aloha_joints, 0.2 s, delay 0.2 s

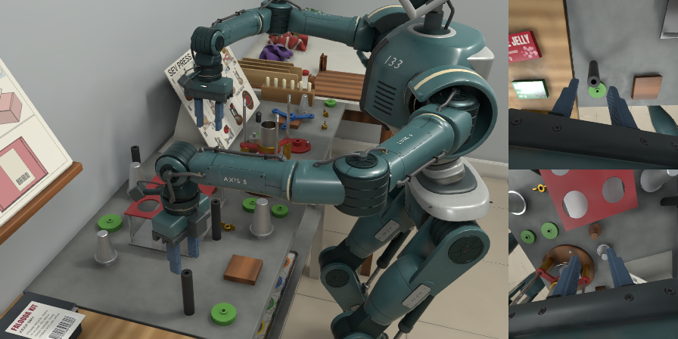R joints 96 23 -91 81 96 -89 -8, 521 -77 199, 2 5 -100, 91 -41 -1, 40. L joints 90 49 -92 69 90 -88 -14, 559 363 140, 0 0 -100, -57 -82 0, 44. Torso joints 386. Base. Camera 471 1159 828, -4 -85 -53, -100 5 1
[1.563, 0.848, -1.599, 1.203, 1.578, -1.534, -0.247, 0.40, 1.677, 0.400, -1.584, 1.408, 1.679, -1.560, -0.134, 0.37, 0.386, 0.000, 0.000, 0.000]

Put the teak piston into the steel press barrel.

[1.563, 0.848, -1.598, 1.202, 1.579, -1.535, -0.248, 0.40, 1.560, 0.347, -1.644, 1.346, 1.584, -1.490, -0.223, 0.37, 0.385, 0.000, 0.000, 0.000]
